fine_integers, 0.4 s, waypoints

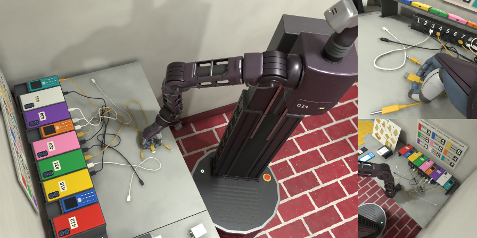R 96 -494 -2, 41 12 -90, 37 -93 4, 6, tips 15 26 90, 15 53 92, 5 36 63, -8 34 56, -18 33 50. Base. Camera 853 -526 1450, -53 8 -84, -5 99 12
9604,-49377,-181,-29701,-5896,-6739,583,1511,2603,9007,1469,5252,9217,517,3640,6259,-809,3359,5577,-1788,3256,4969,0,0,0

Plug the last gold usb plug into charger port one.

9619,-49389,-260,-29707,-5899,-6745,0,1526,3354,8628,1627,4301,8641,517,3640,5959,-808,3359,5267,-1688,3256,4769,14,-5,-2
